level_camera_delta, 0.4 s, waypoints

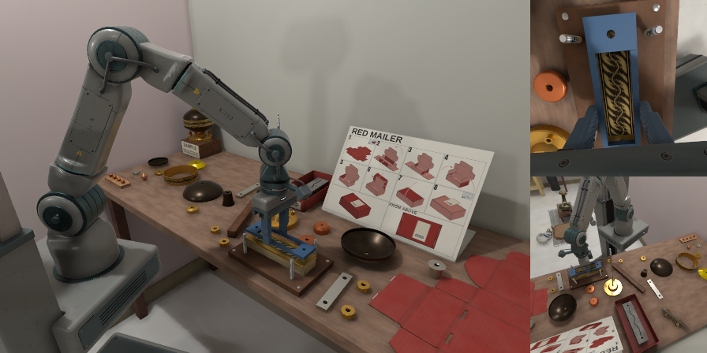R 11 453 682, -1 100 0, -67 -1 -74, 49. Base. Camera 528, -1 40 92, 100 3 0

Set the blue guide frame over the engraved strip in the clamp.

R500504501500500500490 B500500500
